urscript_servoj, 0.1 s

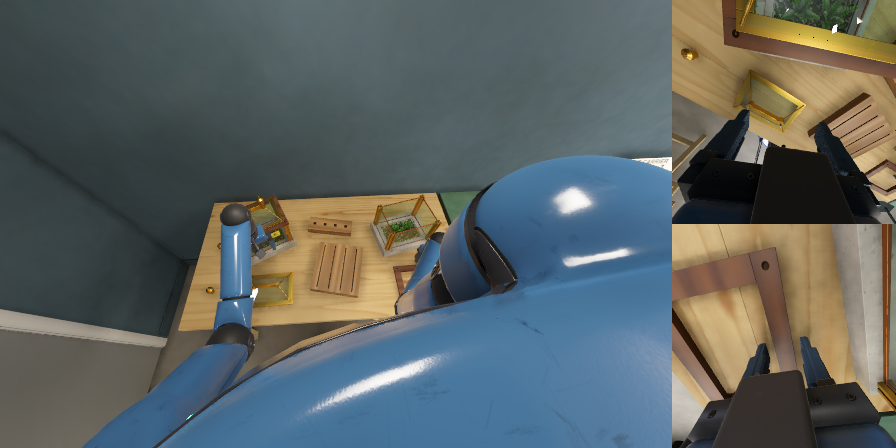R joints 61 4 74 0 -78 -128, 254 -533 22, 0 0 -100, 92 -39 0, 45. L joints -20 21 86 0 -107 20, 531 49 218, 0 0 -100, 0 -100 0, 94. Torso joints 845. Base. Camera 92 -32 957, 48 -25 -84, -46 -89 0
servoj([1.0686, 0.0622, 1.2939, 0.0001, -1.3561, -2.2374]) # right
rq_move(133) # right
servoj([-0.3527, 0.3722, 1.4930, 0.0000, -1.8653, 0.3527]) # left
rq_move(0) # left
set_torso([0.845])
set_base([0.000, 0.000, 0.0000])

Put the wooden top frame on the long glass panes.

servoj([1.0683, 0.0680, 1.2630, 0.0000, -1.3286, -2.2372]) # right
servoj([-0.3523, 0.3716, 1.4939, 0.0001, -1.8656, 0.3524]) # left
